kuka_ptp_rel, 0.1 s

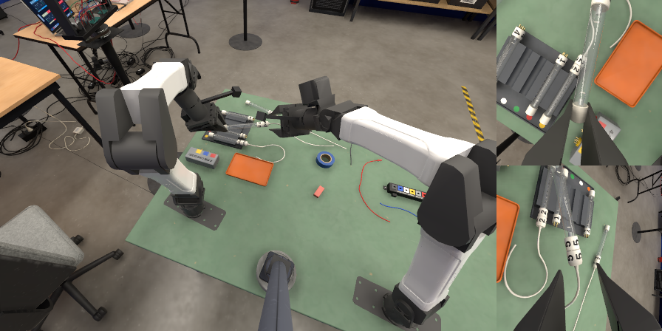R joints 52 25 85 22 88 103, 370 180 954, 42 60 -68, 59 39 71, 42. L joints -27 -15 123 65 71 92, 311 320 921, 25 -23 -94, -87 -48 -11, 17. Camera -97 31 1433, 50 25 -83, 44 -90 0

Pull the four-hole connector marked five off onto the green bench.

R: PTP_REL {A1 0.17, A2 0.52, A3 -0.46, A4 0.00, A5 0.22, A6 0.19}
L: GRIP(6.7)
